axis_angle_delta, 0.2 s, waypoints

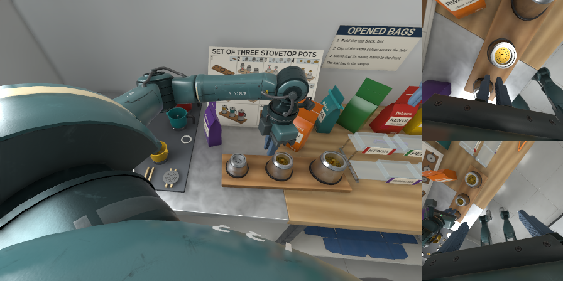R 477 -54 376, 0 0 -100, 0 -100 0, 110. L 459 187 121, 2 0 -100, -57 -82 -1, 14. Base. Head 45 47. Camera 86 57 537, 48 48 -73, 71 -71 0

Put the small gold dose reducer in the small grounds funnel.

right position: 0.0 0.0 0.0
left position: -3.4 4.2 0.6; rotation: -0.21 0.87 0.45 0.1; gripper: 2.3
base: 0.0 0.0 0.0
